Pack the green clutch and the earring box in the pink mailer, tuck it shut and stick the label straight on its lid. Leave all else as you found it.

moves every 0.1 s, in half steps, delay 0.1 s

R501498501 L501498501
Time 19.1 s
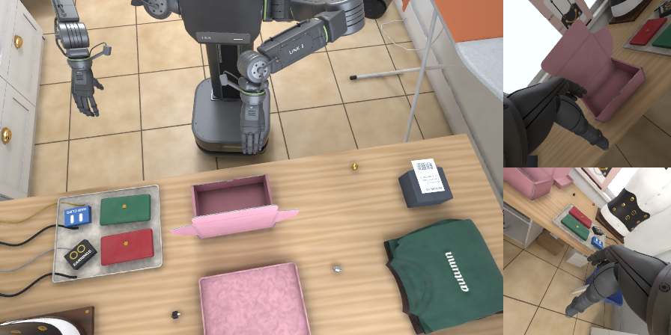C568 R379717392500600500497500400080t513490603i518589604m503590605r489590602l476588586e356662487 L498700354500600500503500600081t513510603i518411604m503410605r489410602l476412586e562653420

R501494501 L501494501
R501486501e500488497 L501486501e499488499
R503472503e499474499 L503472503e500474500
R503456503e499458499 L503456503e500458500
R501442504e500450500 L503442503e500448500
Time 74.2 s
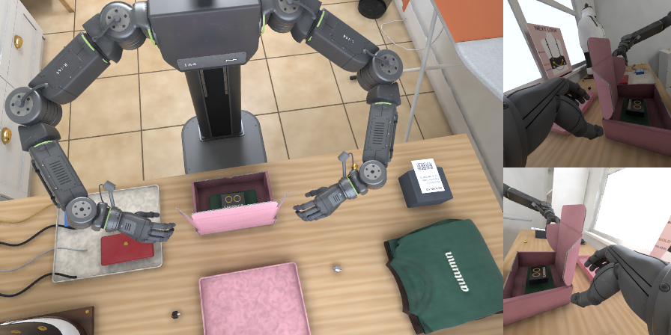C568 R441715295557577527574465442054t513506605i518572605m503573605r490573602l476576592e364675358 L538715308438578509556536575054t512494605i517428605m504427605r490427602l477425592e589676392

R511494492534532484500e500520508 L492492491529468525500e500516511
R511494492536532485500e500518508 L492494491529468525500e500518511
R511494492536532485500e500516508 L490494493529468525500e500516514
R510494493536532485500e500516508 L492494491528468526500
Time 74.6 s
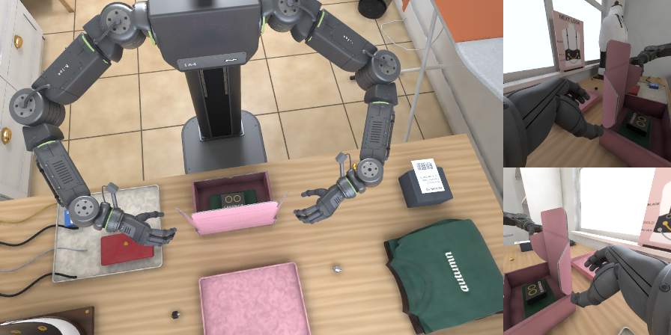C568 R444714293569566530559473424054t513506605i518573605m503573605r490573602l477574592e363678360 L537714307426567509536528589054t512494605i517428605m504427605r490427602l477425592e590679395

R510492493534530484500 L492494494528468526500
R510494493534530484500 L492494494529468525500
R511494492534532484500 L492494494529468525500e504506513
R517494495533530485500e500508503 L487492493529468525500
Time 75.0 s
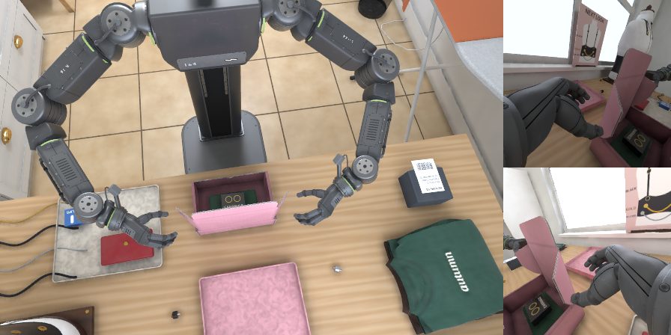C568 R446713291579553529543485411054t513506605i518573605m503573605r490573602l477574592e363680361 L535713305416554504516517597054t512494605i517428605m504427605r490427602l477425592e590680397

R524494496531526486500 L482494493525470523500
R534494503523520489500 L472494494521476519500
R542496512 L459496498
R548496521 L449498502
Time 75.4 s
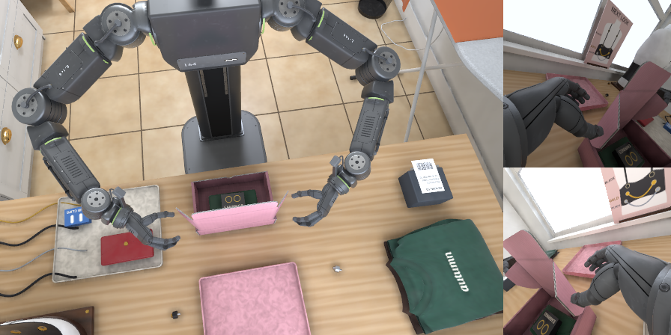C568 R450712290587542525528499404054t513506605i518573605m503573605r490573602l477574592e363680362 L532711303410543497498502600054t512494605i517428605m504427605r490427602l477425592e591680399

R549498528 L443498507501498501500
R550498529 L442498509
R553498526 L440498507
R555498517 L442498500t501500499
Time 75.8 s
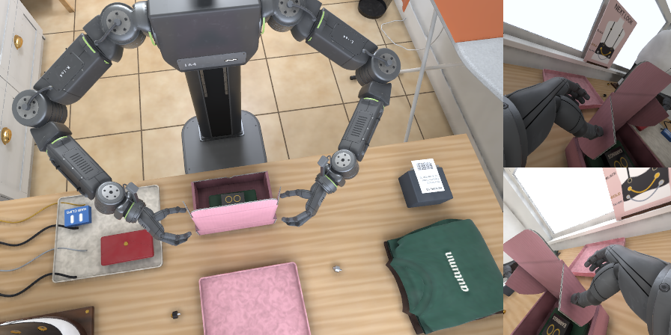C568 R457711293588540524526501403054t512506605i518573605m503573605r490573602l477574592e364680360 L524711304409541496495499600054t512494605i517428605m504427605r490427602l477425592e590679397

R552498508 L448498492
R544498502 L458498488
L473498492
Lt503499501
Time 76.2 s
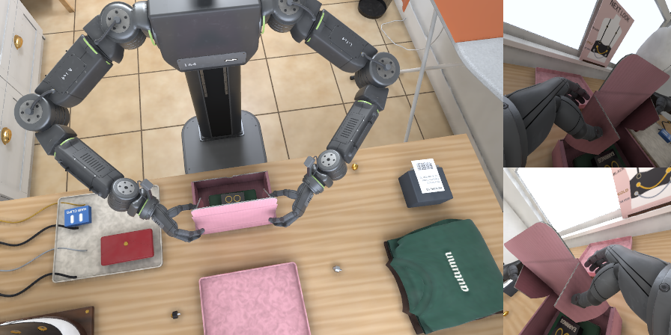C568 R466711295588540524526500403054t511506604i518573605m503573605r490573602l477574592e367678356 L515711303409541496495500600055t511495604i517428605m504427605r490427602l477425592e589679392

Rt502501500
Rt502501500
hold
R503500503i500497500m500497500r500498500l500497500 Li500502500m500503500r500503500l500503500
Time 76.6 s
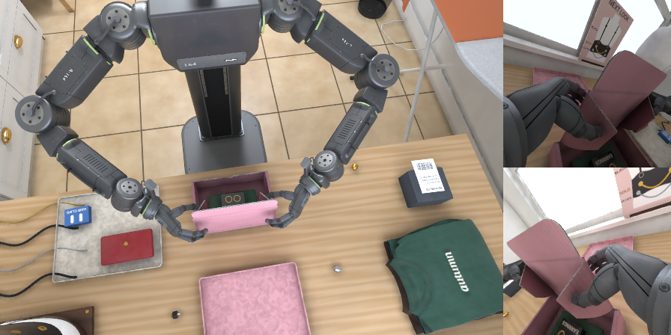C568 R467711295588541524526500403054t512506604i518573605m503573605r490573602l477574592e368678356 L514711302409541496495500600054t512494604i517428605m504427605r490427602l477425592e588678391

R507500504t501500500i500492500m500492500r500492500l500491500 L494500503t501500500i500508500m500508500r500508500l500509500
R511500506i500488500m500488500r500488500l500488500 L490500501i500511500m500512500r500512500l500512500
R513500507i500488500m500488500r500488500l500488500 L486500503i500512500m500512500r500512500l500511500
R514498506t501503500i500497500m500497500r500495500l500497500 L484500501t501499500i500506500m500506500r500506500l500504500
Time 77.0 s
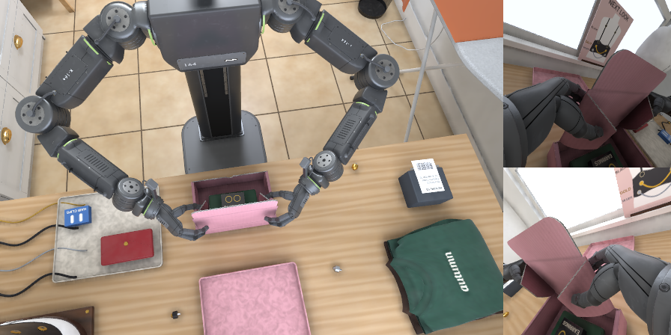C568 R468711295588541524526500403045t512506604i518564605m503564605r490564603l477564592e368678355 L513711302409541496495500600046t512495604i517436606m504436605r490436602l477435592e588678391

R514498506t501508500m500503499 L483500503t501494500i500499499m500497499
R514498506497500500500t501510500l500502500 L483498503497500500500t501491500i500498499
R515500507t502511499i500497499m500499499r500499500l500499500 L483498503t501488500i500501500m500499500l501500500
R515500507t501508500m500497500r500496500l500496500 L484498504i500503500m500503500r500503500l500504500
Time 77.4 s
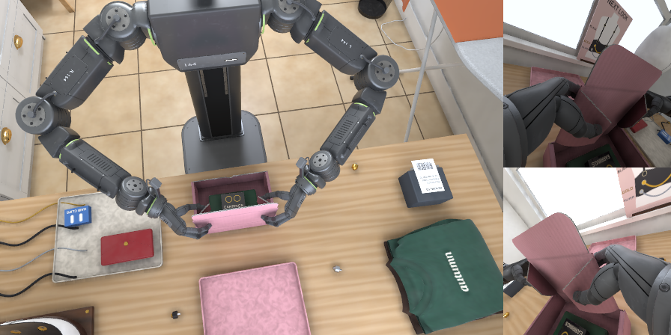C568 R470711296588541524526500403038t512512604i518562605m503564605r490561603l477563592e369677354 L510711302409541496495500600040t512490604i517438605m504436605r490440602l477437592e587678390

Rt501506499i500496499m500496500r500495500l500495500 L489498503i500504500m500504500r500504500l500505500
Rt501505500i500496500m500497500r500495500l500496500 Lt501494499i500506499m500505500r500506500l500506500
Rt501506500i500495500m500497500l500497500 Lt501494499i500507499m500504500r500505500l500505500
Rt501507499m500497500r500497500l500498500 Lt502492499i500507499m500504500r500504500
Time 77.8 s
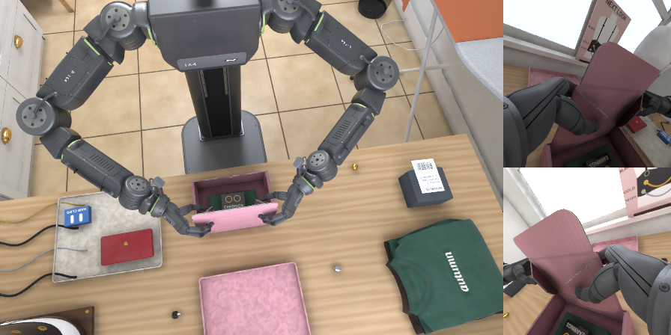C568 R472711296588541523526499403029t512518604i518559605m503560604r490557603l477558592e370677353 L509711302409541495495501600030t512484604i517442605m504441605r490444602l477443592e587678389

Rt501509499i500494499m500496500r500497499l500497500 Lt502490498i500507499m500504499r500501500l500503500
Rt501511498i500493499m500496500r500497499l500497500 Lt501489498i500507499m500504499r500502499
Rt501511498i500493499m500496500r500497499l500497500 Lt501489498i500507499m500504500l500503500
Rt501511497i500492498m500496499l500497500 Lt500494499l500503500
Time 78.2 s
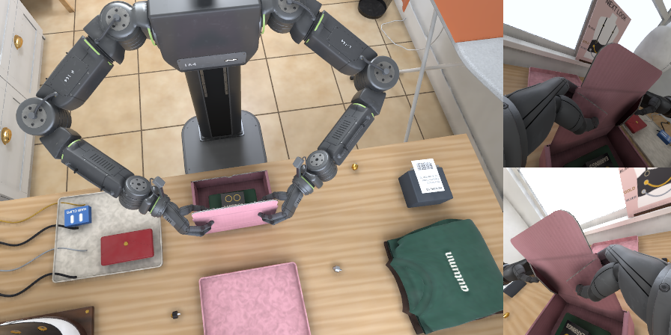C568 R472711296588541523526499403019t512523604i518555605m503556605r489554602l477555592e370677353 L509711302409541495495501600019t513478603i517446605m504446604r490447602l477446592e587678389

Rt501510497i500492498m500495499l500496500 Lt500499500i500504499r500499500l500503500
Rt500506499 Li500504499m500502500l500503500
Rt500499501i500497500m500499501l500497500 Li500504500
Rt499498501m500500501l500498500 Li500503500
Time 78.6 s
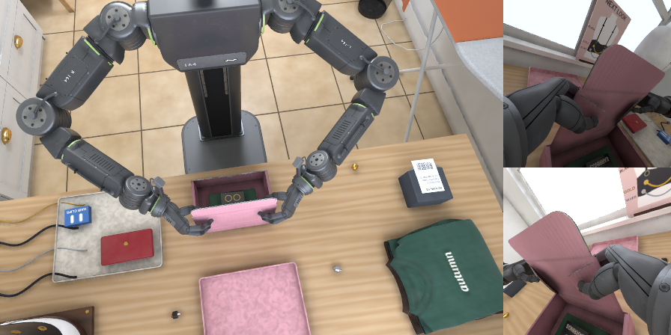C568 R472711296588541523526499403010t513528603i518550604m503551604r489552602l477551592e370677353 L509711302409541495495501600017t513478604i517449604m504448605r490446601l476450592e587678389

Rt499498501i500500501l500498500 Ll501502500
Ri500499500m500499500l500498500 Lt500497500m500501500r500499500
Rt500502500i500498500
Rm500498500l500498500 Ll500501500
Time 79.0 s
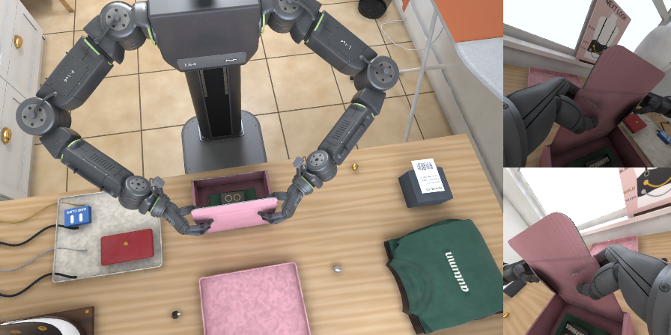C568 R472711296588541523526499403014t512524604i518551605m503551605r489552602l477549592e370677353 L509711302409541495495501600017t513478604i518449605m504449605r490446602l477452592e587678389

R501500504499500499500t500502500r500501500 L499500504497498500500t499498500
R500502511492500497500t500501500i500499500m500499500 L497502511490500498500t499499500i500502500r500499501
R500504520483500497500 L497504520483500497500i500501500
R497504531472500497500t499500500 L494506531473500495500t500499500
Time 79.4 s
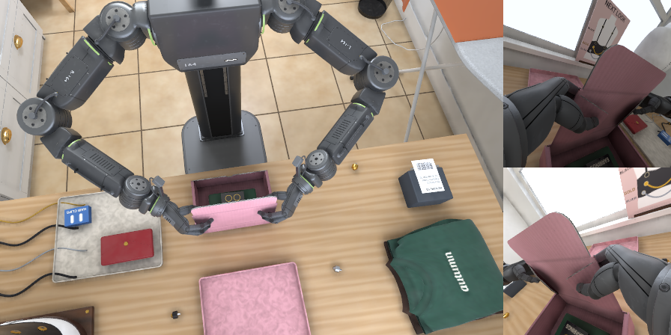C568 R472712297589541523526497403014t512524604i518551605m503551605r489553602l477547592e369678354 L509711303409541494495503600017t512478604i518449605m504449605r490445602l477452592e587678389

R496506537465500495500 L492506538465500495500t500499500
R496508542461500494500r500501500 L492508541461500494500r500501500
R495510544459500492500t500501500 L491510542458500494500t500499500
R494512542459500492500t501500500 L492512541458500494500i500501500
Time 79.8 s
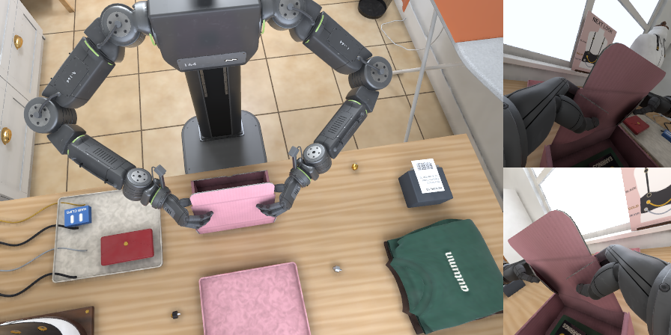C568 R471713302590542515526478406015t512523605i518551606m503551605r489554602l477547592e367686360 L508713308410542486496522597018t512479605i518449605m504449605r490445602l477452592e587686396

R494514539461502494500 L494514539461500494500t500499500
R494514531466502494500r500501500 L495514532468498495500m500500501r500501500
R494512525473502495500 L497512525473498495500
R495510518480500497500 L498510518480498497500
